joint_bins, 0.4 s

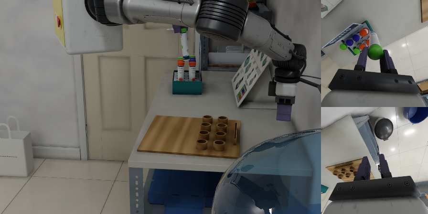R joints 96 68 -121 98 89 -65 66, 480 -450 1072, 1 0 -100, -58 -81 0, 26. L joints 82 73 -86 98 95 -74 -40, 508 437 1172, 14 -21 -97, -90 -44 -3, 33. Torso joints 522. Base. Camera -248 -1475 1528, 31 89 -34, 95 -33 0

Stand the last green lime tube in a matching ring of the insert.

128 128 128 128 128 128 128 69 123 135 134 75 150 131 118 75 128 128 128 128
